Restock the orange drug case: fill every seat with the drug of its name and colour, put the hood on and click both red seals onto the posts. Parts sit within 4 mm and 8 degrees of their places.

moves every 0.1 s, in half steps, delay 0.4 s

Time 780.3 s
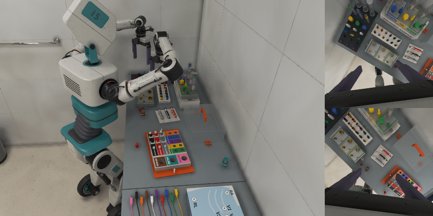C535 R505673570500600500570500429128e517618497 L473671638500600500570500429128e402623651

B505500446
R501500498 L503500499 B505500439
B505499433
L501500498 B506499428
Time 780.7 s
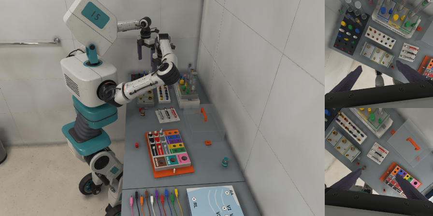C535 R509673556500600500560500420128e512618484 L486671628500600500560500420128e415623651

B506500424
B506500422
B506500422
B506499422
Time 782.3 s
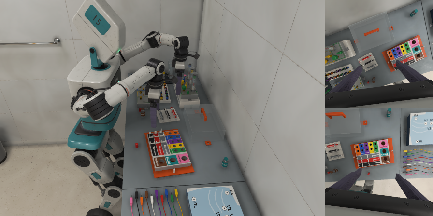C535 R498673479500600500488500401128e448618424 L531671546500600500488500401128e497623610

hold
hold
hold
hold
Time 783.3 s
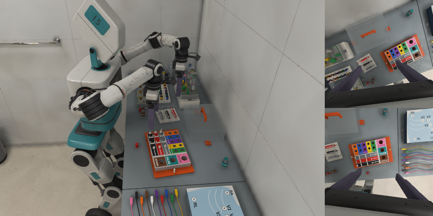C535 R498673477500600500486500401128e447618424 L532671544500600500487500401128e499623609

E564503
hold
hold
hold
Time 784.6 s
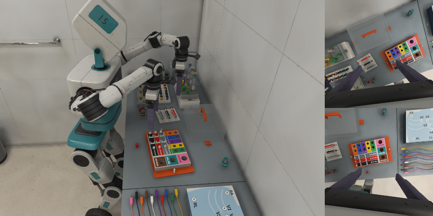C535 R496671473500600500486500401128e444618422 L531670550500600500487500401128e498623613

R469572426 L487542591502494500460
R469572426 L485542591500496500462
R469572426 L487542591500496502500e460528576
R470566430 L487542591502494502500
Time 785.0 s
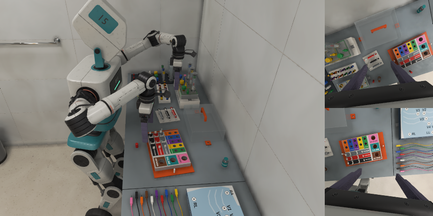C535 R489686457500600501486501401128e433631411 L528678570500600500491500400058e494628632

R477554445 L487542589502494500500
R483538462 L487542591502496500500
R493518479 L487542591502496500500
R499504494 L487542591500494502500
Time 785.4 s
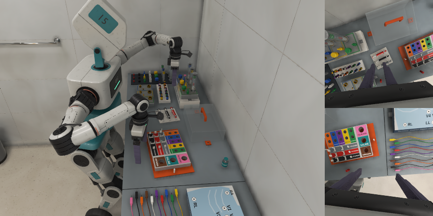C535 R483700442500600501486501401128e419646405 L526686587500600499495499400030e486635649

R500500500 L487542591500494502500
L487542591502496500500
L487542589502496500500
L487542589502494500500
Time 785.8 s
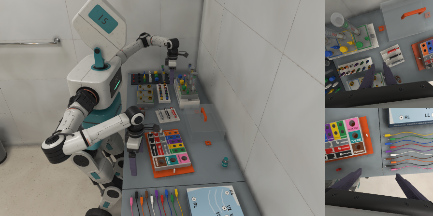C535 R480705437500600500486500401128e414651404 L523696607500600499498499400030e474644663

L487542589500494500500
L487542591500496500500
L487540591502496500500
L487540589502494500500
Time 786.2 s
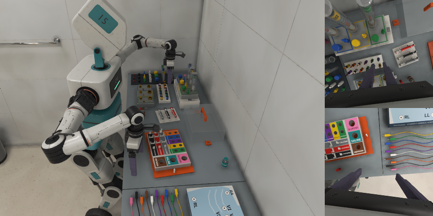C535 R480705437500600500486500401128e414651404 L520706630500600500503500400030e461651672

L487542587
L488538583502496498500
L492530567500496498500
L494522548500496500500
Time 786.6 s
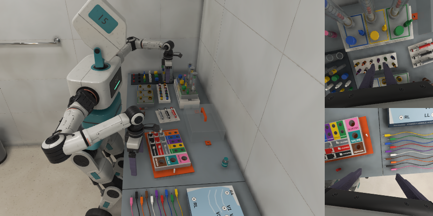C535 R480705437500600500486500401128e414651404 L517716650499600500506500400030e448656676

L497510524
L499502506
hold
hold
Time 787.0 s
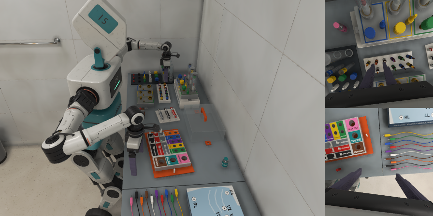C535 R480705437500600500486500401128e414651404 L515722663500600499509499400030e442658677

L498518498
L498538498
L498546500
L500546500
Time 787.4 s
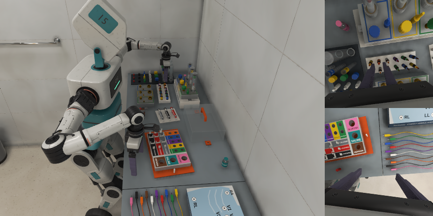C535 R480705437500600500486500401128e414651404 L515722663500600500509500400030e441658678

L500544500
L500536500
L500518500
hold
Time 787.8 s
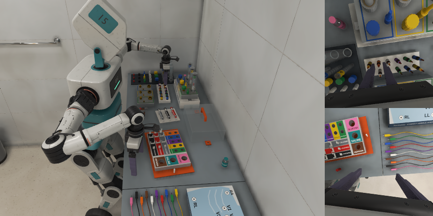C535 R480705437500600500486500401128e414651404 L515731663500600500509500400030e441658678

L500500500
L500500500500500500482
hold
hold
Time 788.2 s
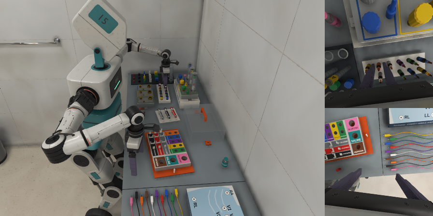C535 R480705437500600500486500401128e414651404 L515736663500600500509500400030e442658677

hold
hold
hold
L500474500
L500444500
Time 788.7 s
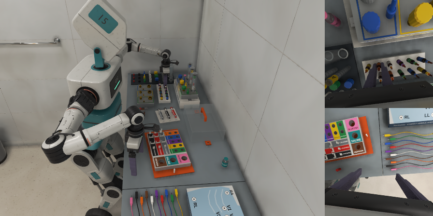C535 R480705437500600500486500401128e414651404 L515736663500600500509500400015e442658677

L500422496
L502412486
L506430454500502500500
L510460421
L512484403502504502500
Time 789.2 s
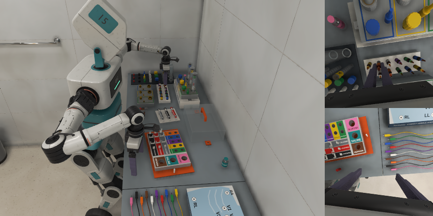C535 R480705437500600500486500401128e414651404 L515723662500600500509500400015e441658678

L513498399
L511504397498502500500
L511504397498504500500
L513502399498504500500e562486475
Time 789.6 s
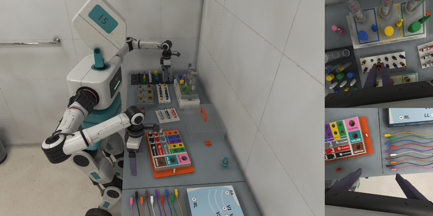C535 R480705437500600500486500401128e414651404 L517715648500600501507501400015e448656676

L513502399498504500500e564486472
L511504397e567488466
L511506397498502500500e570490458
L513502399498504500500e568490454
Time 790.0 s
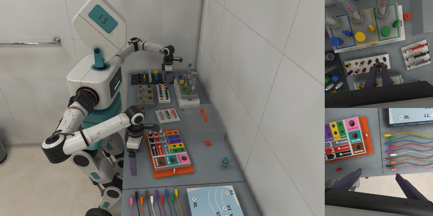C535 R480705437500600500486500401128e414650404 L519715622500600501505501400015e461654672

L513502399e569492446
L513504397500504500500e570490438
L513504399500504500500
L513502399
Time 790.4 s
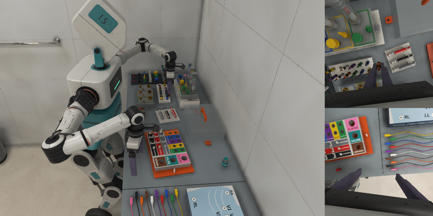C535 R480705437500600500486500401128e414651404 L521716603500600500502501400015e476652662

L513504397498502500500
L513504397498504500500
L513504399498504498500
L513504399498504498500
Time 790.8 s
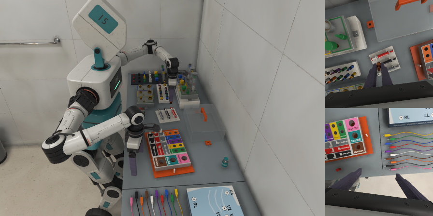C535 R480705437500600500486500401128e414651404 L524717577500600501500501400015e491650647

L513506399
L513508399498504500500e528500407
L510512401e520496408
L510520404500504498500e513506409
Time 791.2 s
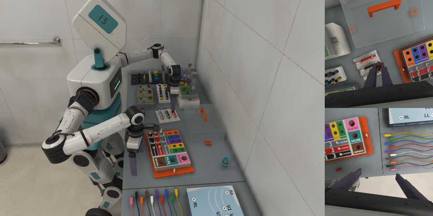C535 R480705437500600500486500401128e414651404 L527718554500600501497501400015e502650628

L511526415
L507532440
L506534468
L504520486
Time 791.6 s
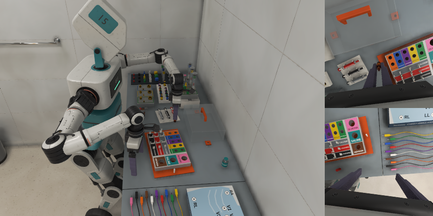C535 R480705437500600500486500401128e414651404 L529721535499600501495501400015e507651606

L500506496
L500500500498500500500
hold
L500500502
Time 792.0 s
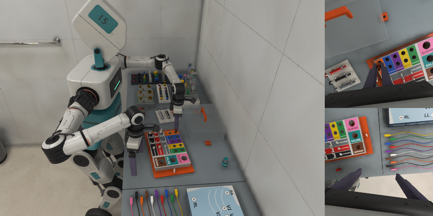C535 R480705437500600500486500401128e414651404 L530727526500600501495501400015e507655597

L498504502
L496508500
L496514500
L498518500
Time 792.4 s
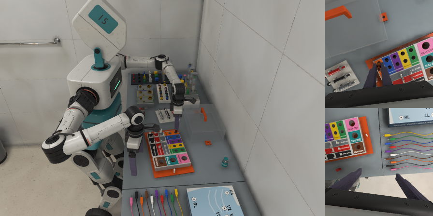C535 R480705437500600500486500401128e414651404 L530727526500600500495500400015e507655598

L500514500
hold
hold
hold
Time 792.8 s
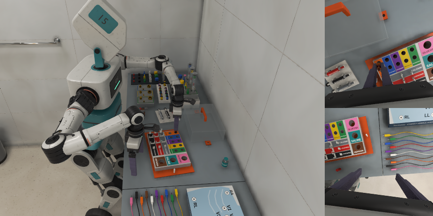C535 R480705437500600500486500401128e414651404 L529730526500600500494500400015e507656598

L500508500
L500518500
L500522500
L500518500500502502510
L500510500500502500509
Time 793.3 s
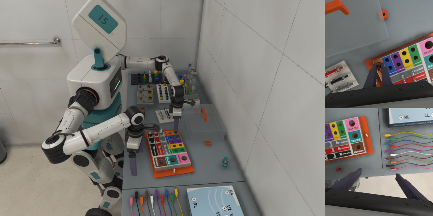C535 R480705437500600500486500401128e414651404 L529732526500600500495500400015e507657598

L500502500500500500500
hold
hold
hold
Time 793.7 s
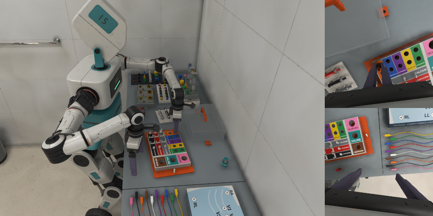C535 R480705437500600500486500401128e414651404 L529735526500600500494500400015e507659597

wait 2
L500474500
L500446502500500500505
L499426512
L497422528
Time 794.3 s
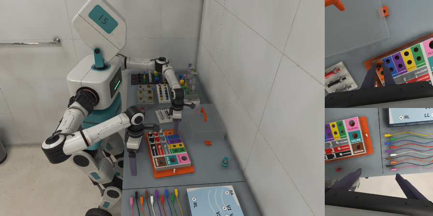C535 R480705437500600500486500401128e414651404 L529735526499600500494500400024e507659597

L495446560500496500500
L489480587
L488500599500496502500
L487506601500494502500
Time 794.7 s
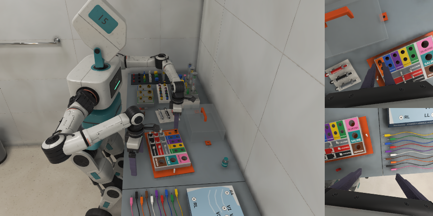C535 R480705437500600500486500401128e414651404 L529719531500600500494500400029e507651601

L487508601502494500500
L487508601502496500500
L487508601502496502500e459498590
L487508601502496502500
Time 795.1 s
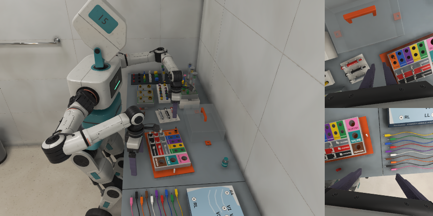C535 R480705437500600500486500401128e414651404 L526718552500600499498499400029e504651622

L489506601502496500500
L489508601502496500500
L487508601500496500500
L487508601500496502500
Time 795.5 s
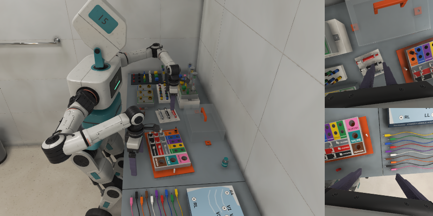C535 R480705437500600500486500401128e414651404 L524720575500600500501500400029e495651642

L487508601502494502500
L490508599502494500500
L490506599502496500500
L488506593502496500500
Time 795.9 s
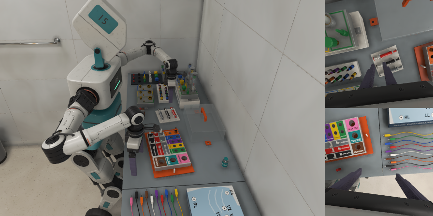C535 R480705437500600500486500401128e414651404 L522721595500600499504499400029e481654659

L491506575
L494504552500498500500
L497502526
L499500508
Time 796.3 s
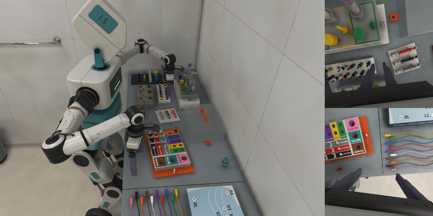C535 R480705437500600500486500401128e414651404 L519723616500600500508500400029e466656669

hold
hold
L500516500
L500534500
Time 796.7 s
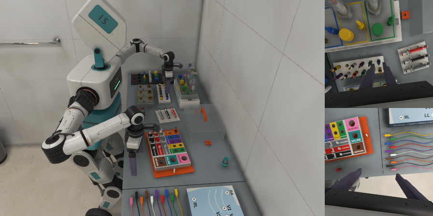C535 R480705437500600500486500401128e414651404 L518723623500600499509499400029e460656672

L500542500502500500500
L500542500e504502500
L502538500e506502499
L500530500e502504498
L500516500e502502500
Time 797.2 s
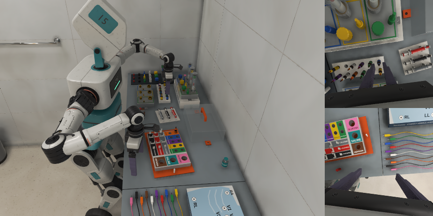C535 R480705437500600500486500401128e414651404 L518729624500600500509500400029e461658672

hold
L500500500
L500500500500498500483
hold
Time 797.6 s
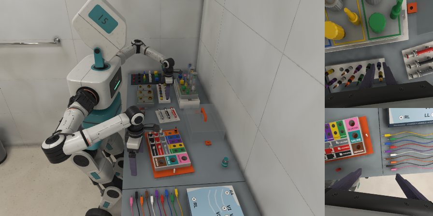C535 R480705437500600500486500401128e414651404 L518736624500600500509500400029e462658671

L500500500500500500500
hold
hold
hold
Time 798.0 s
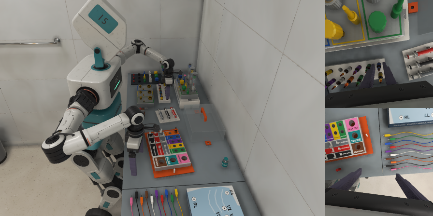C535 R480705437500600500486500401128e414651404 L519736624500600500510500400029e462658671

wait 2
L500474500
L501446492
L504430466
L508432438500498500500
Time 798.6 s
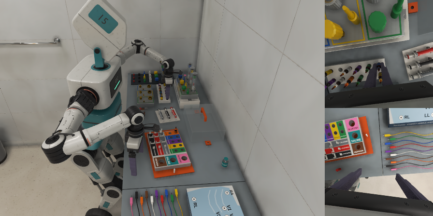C535 R480705437500600500486500401128e414651404 L518735624500600500509500400015e462658671

L510450417
L512468403500498502500e572478455
L513480397500496502500
L515484395
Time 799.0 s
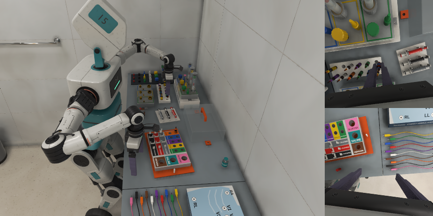C535 R480705437500600500486500401128e414651404 L520721614500600500510500401015e466655669

L515488395498496498500
L513490395
L513492395498498500500
L513490395498496500500
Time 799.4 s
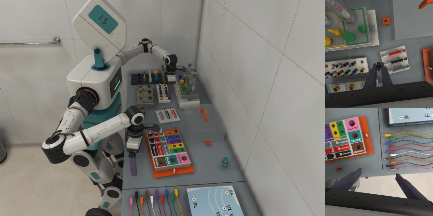C535 R480705437500600500486500401128e414651404 L522717594499600501512501401015e483651657

L513490395e549486413
L513490395498498500500e541484412
L515492395500498500500
L515492395500496498500
